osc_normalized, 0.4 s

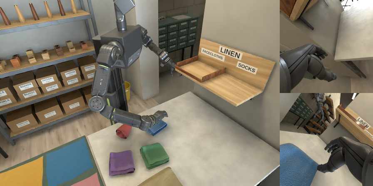R 387 -198 89, 15 48 -87, 26 82 50, 50, tips 12 8 105, 18 71 106, 3 71 105, -11 71 102, -23 72 92. L 360 280 157, 13 0 -99, -99 1 -13, 60, tips 13 -3 104, 18 -76 105, 3 -75 105, -11 -76 102, -23 -77 91. Base. Camera 662 -978 907, -38 72 -58, 90 42 -8

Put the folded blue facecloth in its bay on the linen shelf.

[-0.053, -0.010, -0.007, -0.104, 0.045, -0.028, -0.37, 0.000, -0.021, 0.000, 0.000, 0.021, 0.000, 0.000, 0.020, 0.000, 0.000, 0.018, 0.000, -0.001, 0.024, -0.006, 0.000, 0.000, 0.000, 0.000, 0.000, 0.000, -0.48, 0.000, 0.000, 0.000, 0.000, 0.000, 0.000, 0.000, 0.000, 0.000, 0.000, 0.000, 0.000, 0.000, 0.000, 0.000, 0.000, 0.000, 0.000]
